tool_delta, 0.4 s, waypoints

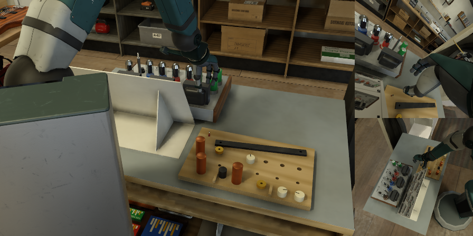R 71 560 947, 1 100 1, 61 -1 79, 44, tips 15 17 124, 24 76 125, 6 77 126. Base. Camera 767, -2 59 81, 100 3 0

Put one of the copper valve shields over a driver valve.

R460412541501500510501t500500500i500500500m500500500 B500500500
